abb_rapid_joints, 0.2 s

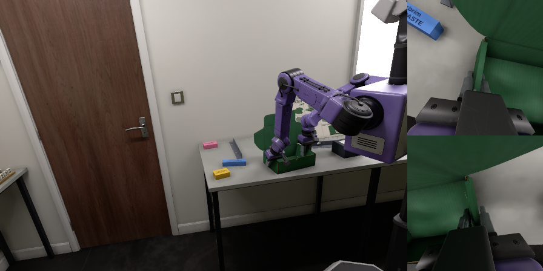R joints 94 21 58 97 -76 -69 111, 469 -64 44, 8 -2 -100, -26 -97 -1, 24. L joints 116 -3 9 105 -1 23 -19, 538 153 25, 51 -13 -85, -24 -97 0, 14. Torso joints 823. Base. Camera -369 1048 695, 83 -44 -35, -50 -86 -10
T_ROB_R: MoveAbsJ [94.1,21.3,57.7,97.1,-76.3,-69.1,111.2], vmax, fine, tool0;
T_ROB_R: g_MoveTo 23.7;
T_ROB_L: MoveAbsJ [116.4,-3.0,8.6,104.9,-1.4,22.8,-19.4], vmax, fine, tool0;
T_ROB_L: g_MoveTo 14.1;
Set_torso [822.8];
Set_base [0.0,0.0,0.0];

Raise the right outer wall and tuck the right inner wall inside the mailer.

T_ROB_R: MoveAbsJ [95.3,18.4,53.5,101.3,-92.0,-68.8,126.0], vmax, fine, tool0;
T_ROB_R: g_MoveTo 23.5;
T_ROB_L: MoveAbsJ [113.5,-2.8,8.6,103.3,-3.0,25.8,-20.1], vmax, fine, tool0;
T_ROB_L: g_MoveTo 12.6;
Set_torso [824.4];
Set_base [-0.1,0.0,0.0];
